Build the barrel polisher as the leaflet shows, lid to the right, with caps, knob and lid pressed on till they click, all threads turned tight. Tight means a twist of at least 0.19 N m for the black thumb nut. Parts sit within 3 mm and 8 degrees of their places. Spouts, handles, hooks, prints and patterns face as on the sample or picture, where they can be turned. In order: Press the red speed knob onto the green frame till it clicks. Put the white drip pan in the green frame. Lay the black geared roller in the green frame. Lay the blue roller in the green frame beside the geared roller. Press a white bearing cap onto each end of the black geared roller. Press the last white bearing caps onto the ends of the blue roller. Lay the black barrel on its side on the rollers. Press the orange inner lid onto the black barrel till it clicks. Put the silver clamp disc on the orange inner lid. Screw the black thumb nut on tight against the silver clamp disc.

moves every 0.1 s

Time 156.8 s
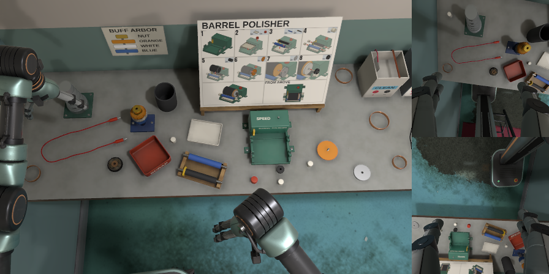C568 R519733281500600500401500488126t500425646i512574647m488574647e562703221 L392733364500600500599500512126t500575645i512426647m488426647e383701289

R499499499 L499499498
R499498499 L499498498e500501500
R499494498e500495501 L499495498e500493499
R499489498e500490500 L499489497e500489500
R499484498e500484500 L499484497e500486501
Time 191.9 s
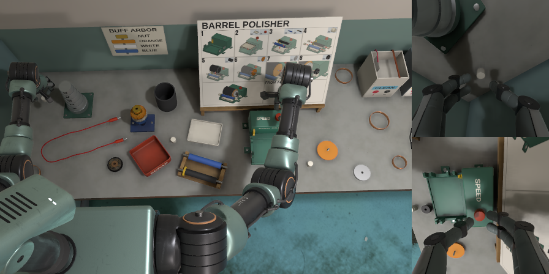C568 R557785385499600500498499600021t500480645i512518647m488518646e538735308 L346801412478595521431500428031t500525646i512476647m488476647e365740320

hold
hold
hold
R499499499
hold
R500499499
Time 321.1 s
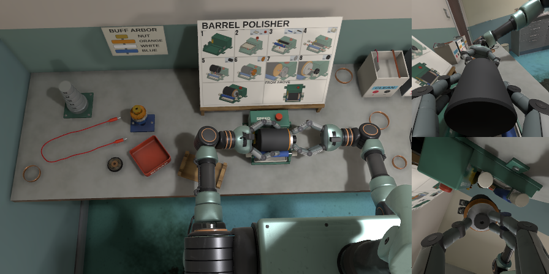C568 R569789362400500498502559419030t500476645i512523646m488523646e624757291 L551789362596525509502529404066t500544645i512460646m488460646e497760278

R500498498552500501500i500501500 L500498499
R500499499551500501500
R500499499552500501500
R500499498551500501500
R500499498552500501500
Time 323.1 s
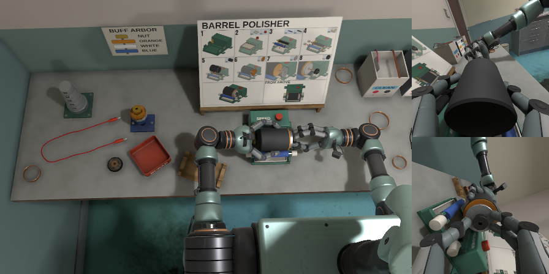C568 R569790362400500497499402521031t500475645i512524646m488523646e624757291 L551789362596525509502529404066t500544645i512460646m488460646e497760278

R500499500552500501500
R500499499552500501500
R500499499552500501500
R500498499552500501500
R500498499548500501500
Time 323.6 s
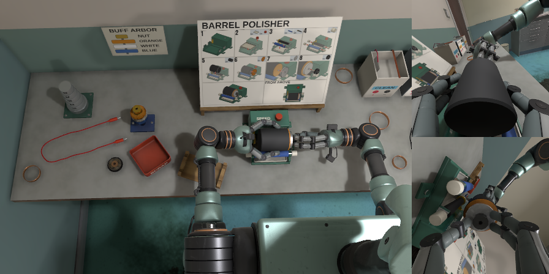C568 R569790362400500498501421439031t500475645i512524646m488523646e624757291 L551789362596525509502529404066t500544645i512460646m488460646e497760278

R500499499531500501500
R500499499
hold
hold
R499499498499500500500t500504500i500496500m500497500
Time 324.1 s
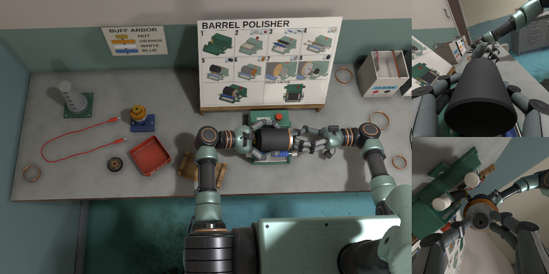C568 R569790362400500498502448415031t500475645i512524646m488523646e624756291 L551789362596525509502529404066t500544645i512460646m488460646e497760278

R499499498497500500500m500496500
R499499499496500500500t500504500i500495500
R500499499493500499500t500505500i500495500m500496500
R500499498476500499500t500499500i500496500m500496500
R500499498458500499500t500504498i500497499m500498499
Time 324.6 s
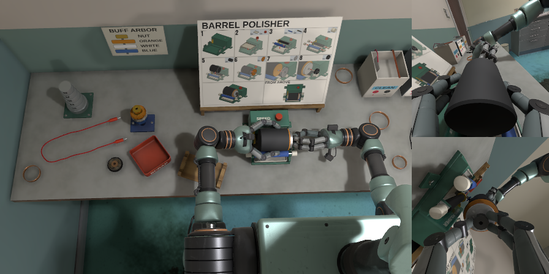C568 R569790362400500498501426433022t500479646i512518646m488518646e624757291 L551789362596525509502529404066t500544645i512460646m488460646e497760278

R500499498451500499500t500515494i500490496m500490497
R500499499450500499500t500525489i500483493m500484493
R500499499448500499500i500483493m500484494
R500499498449500499500t500517493i500485495m500486495
R500499498449500499500t500516494i500486495m500487496
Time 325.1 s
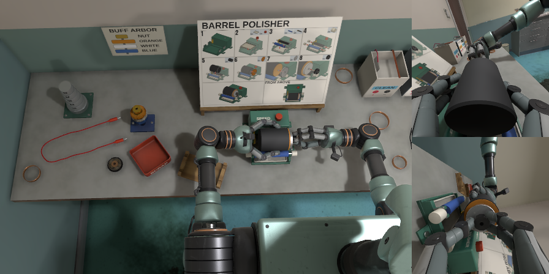C568 R569790362400500497499402522016t500483644i512516646m488517645e624757291 L552789362596525510502529404066t500544645i512460646m488460646e497760278

R500498498449500499500t500515494i500487495m500488496
R500498499449500499500t500514494
R500499499449500499500t500513494i500489496m500490496
R500498499448500499500t500513495i500490497m500491497
R500498499448500499500t500512496
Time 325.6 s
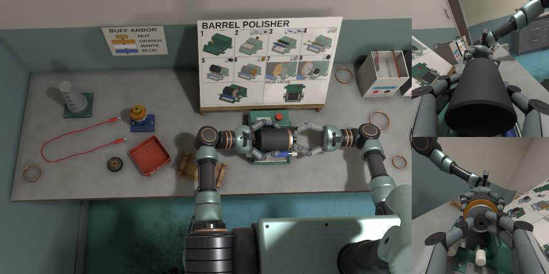C568 R569789362400500497498463593017t500483645i512516646m488516646e624757291 L551789362596525510502529404066t500544645i512460646m488460646e497760278

R500498499450500499500
R500498499450500499500i500491497
R500498499448500499500t500511496m500492497
R500499499448500499500i500492497
R500499499449500498500t500510496m500493497
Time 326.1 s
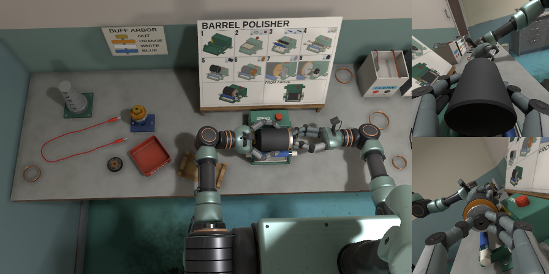C568 R569789362400499497498555584017t500482645i512516646m488516646e624757291 L551789362596525510502529404066t500544645i512460646m488460646e497760278

R500498499449500498500
R500499499448500499500
R500499499448500499500i500492497
R500499499449500499500m500492497
R500499499448500499500i500491497
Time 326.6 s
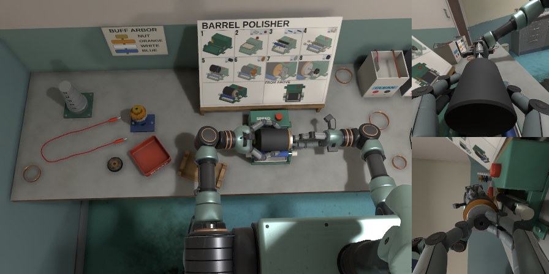C568 R569789362400499498499600502017t500483645i512516646m488517646e624757290 L551789362596525509502529404066t500544645i512460646m488460646e497760278

R500499499448500499500
R500499500449500498500
R500499499449500498500
R500499499448500499500
R500500499449500499500
